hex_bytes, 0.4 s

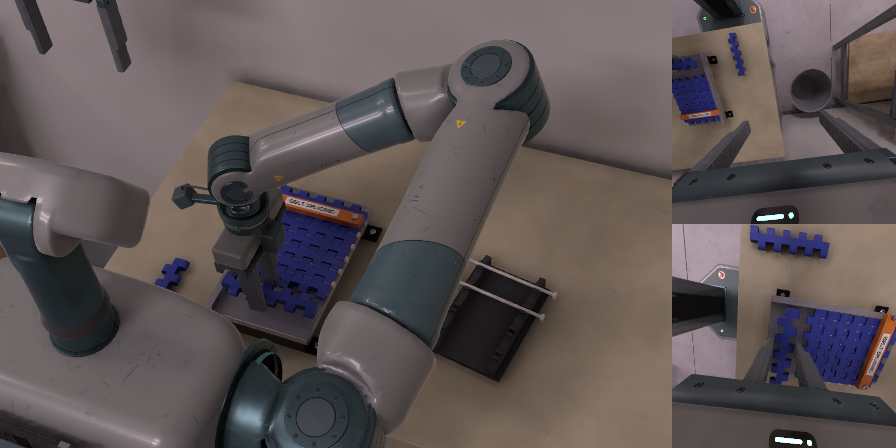R -191 1130 830, 0 100 1, 37 -1 93, 36. L -447 905 1120, 0 100 0, -93 0 38, 128. Base. Camera 1215, -6 76 64, 100 8 0

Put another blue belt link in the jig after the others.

8047FA806800800800CB57FF801801800800800000800800800
